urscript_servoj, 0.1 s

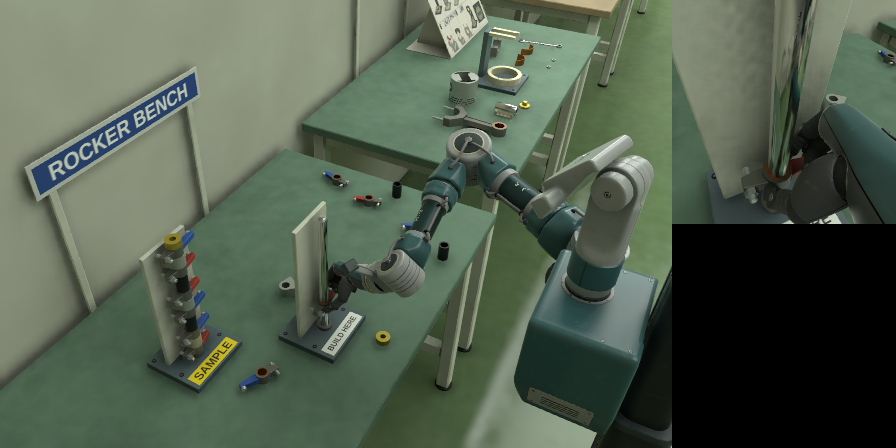R joints 98 30 -110 122 37 -87 153, 538 -3 833, 40 35 -84, 74 -66 7, 14, tips 15 27 124, 15 66 125, 6 45 63, -10 43 56, -22 42 51. Torso joints 542. Base. Camera 32 826 1825, 39 -67 -63, -87 -50 0
servoj([1.7118, 0.5151, -1.9205, 2.1349, 0.6537, -1.5214, 2.6693])
rq_move(219)
set_thumb([0.015, 0.027, 0.124])
set_index([0.015, 0.066, 0.125])
set_middle([0.006, 0.045, 0.063])
set_ring([-0.010, 0.043, 0.056])
set_little([-0.022, 0.042, 0.051])
set_torso([0.542])
set_base([0.000, 0.000, 0.0000])

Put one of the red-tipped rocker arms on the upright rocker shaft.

servoj([1.6467, 0.5169, -1.9684, 2.1122, 0.5542, -1.4686, 2.6778])
rq_move(255)
set_thumb([0.019, 0.044, 0.120])
set_index([0.018, 0.052, 0.121])
set_middle([0.006, 0.045, 0.064])
set_ring([-0.010, 0.044, 0.056])
set_little([-0.021, 0.042, 0.051])
set_torso([0.543])
set_base([0.000, 0.000, 0.0002])
